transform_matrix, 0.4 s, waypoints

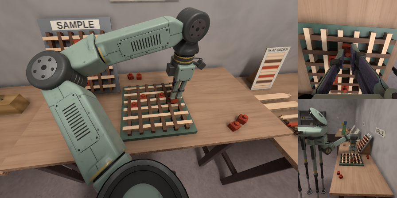R 561 -160 86, 0 0 -100, -100 -5 0, 14. Base. Head -7 47. Camera 235 -10 415, 68 -8 -73, -12 -99 0
matrix: 0.054 -0.999 -0.003 0.561 -0.999 -0.054 0.003 -0.160 -0.003 0.003 -1.000 0.086; gripper: 0.014
base: 0.000 0.000 0.000
head: -0.123 0.819

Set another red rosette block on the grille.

matrix: 0.079 -0.997 -0.004 0.561 -0.997 -0.079 -0.005 -0.161 0.004 0.004 -1.000 0.075; gripper: 0.007
head: -0.125 0.819
